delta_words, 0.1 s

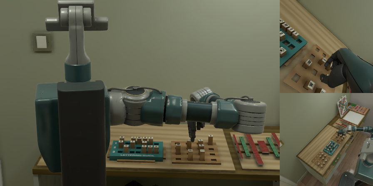R 207 734 1703, 0 100 1, -4 -1 100, 12, tips 15 27 124, 15 67 125, 6 43 74, -10 40 66, -22 39 60. Base. Camera 830, 0 31 95, 100 0 0

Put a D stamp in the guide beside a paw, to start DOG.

R right 36 down 14 away 2 ccw 2 close 1t500500500i500499500m500500500l500500500 B500500500
